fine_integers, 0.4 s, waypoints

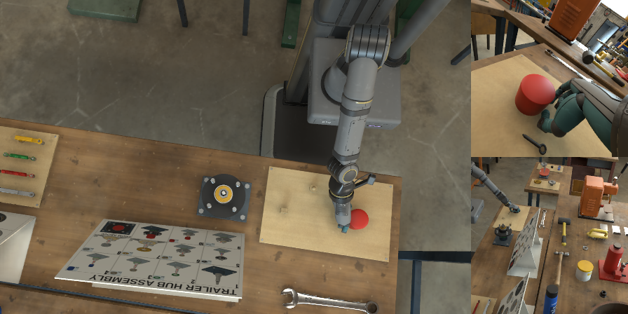R 487 6 7, 1 26 -97, 100 -4 0, 8, tips 15 25 90, 15 54 91, 5 37 62. Base. Camera 606 -317 1172, -23 -1 -97, -8 100 1
48692,626,742,-21273,-20420,-2757,774,1460,2501,9019,1462,5416,9121,529,3653,6232,0,0,0

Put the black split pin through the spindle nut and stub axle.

46014,-1116,2262,-22191,-21059,-1245,767,1468,2500,9019,1426,5420,9120,527,3663,6233,1,5,0
